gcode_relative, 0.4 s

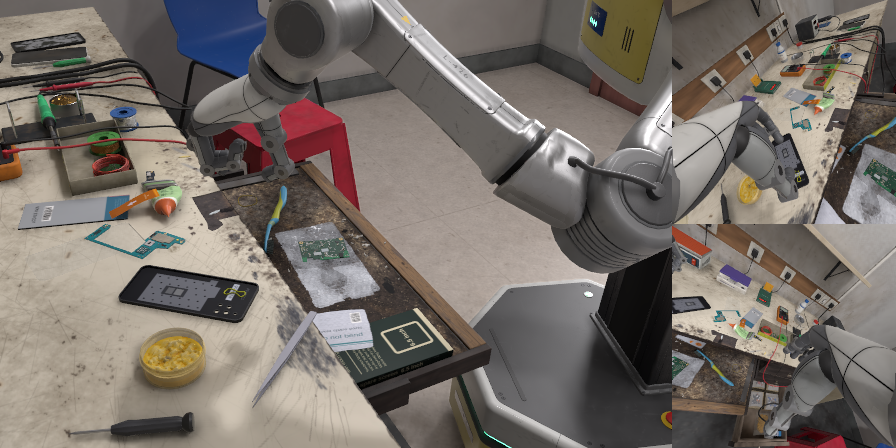R 595 -58 1029, 0 0 -100, 100 0 0, 104, tips 9 -10 133, 25 112 135, 7 113 135, -11 113 131. L 715 307 923, -9 -15 -98, -94 34 4, 26, tips 15 -20 123, 17 -78 122, 7 -47 80, -10 -43 71. Camera 707 1019 1323, -12 -82 -55, -99 13 1

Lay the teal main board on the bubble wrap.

T2 G91 G1 X59.7 Y-51.5 Z-38.4 A-3.0 B0.9 C-6.0 S18.3
T2 M100 (thumb) 0.4 -1.6 -0.5
T2 M100 (index) 0.6 -0.6 -0.4
T2 M100 (middle) 1.1 0.0 -0.4
T2 M100 (ring) 1.1 0.0 -0.4
